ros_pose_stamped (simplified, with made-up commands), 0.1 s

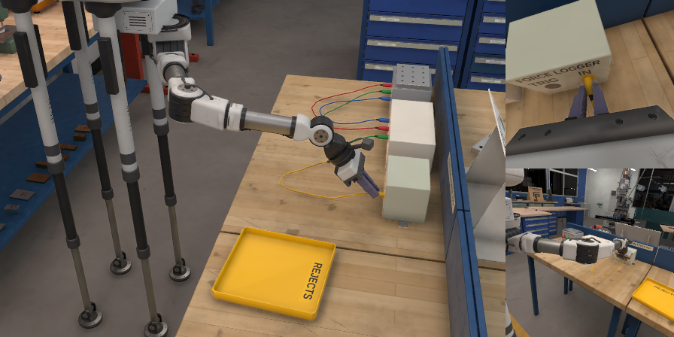R 899 -343 60, 67 -3 -74, -4 -100 0, 12. Base. Camera 845 -1646 971, -17 82 -55, 98 20 -1
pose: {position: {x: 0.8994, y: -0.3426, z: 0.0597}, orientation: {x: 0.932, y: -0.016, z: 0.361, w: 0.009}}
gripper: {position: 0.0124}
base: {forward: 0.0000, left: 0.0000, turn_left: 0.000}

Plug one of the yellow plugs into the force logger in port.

pose: {position: {x: 0.8980, y: -0.3429, z: 0.0597}, orientation: {x: 0.932, y: -0.017, z: 0.362, w: 0.009}}
gripper: {position: 0.0364}
base: {forward: 0.0003, left: -0.0001, turn_left: 0.000}
